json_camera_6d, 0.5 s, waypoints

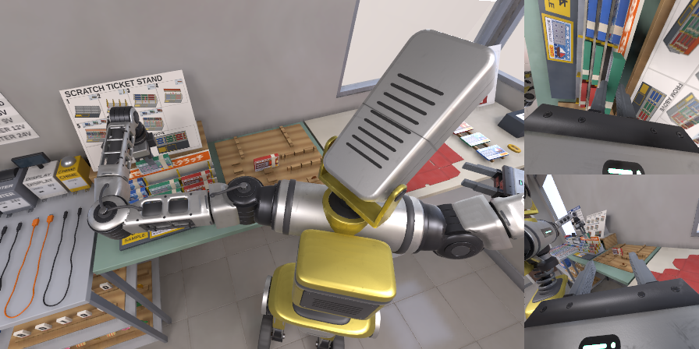R 578 0 717, -87 -34 34, 48 -67 57, 60. L -388 -53 888, -3 50 87, -33 -82 46, 17. Base. Camera 852, -3 -66 -75
{"right": {"position": [0.578, 0.000, 0.717], "rotation": [-0.035, -0.661, -0.750, 0.485, -0.667, 0.566], "gripper": 0.060}, "left": {"position": [-0.388, -0.053, 0.888], "rotation": [-0.943, 0.272, -0.192, -0.331, -0.824, 0.460], "gripper": 0.017}, "base": [0.000, 0.000, 0.000]}

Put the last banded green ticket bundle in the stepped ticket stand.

{"right": {"position": [0.577, 0.001, 0.717], "rotation": [-0.034, -0.658, -0.752, 0.482, -0.670, 0.565], "gripper": 0.060}, "left": {"position": [-0.386, -0.022, 0.924], "rotation": [-0.941, 0.277, -0.195, -0.338, -0.818, 0.465], "gripper": 0.000}, "base": [0.000, 0.000, 0.000]}
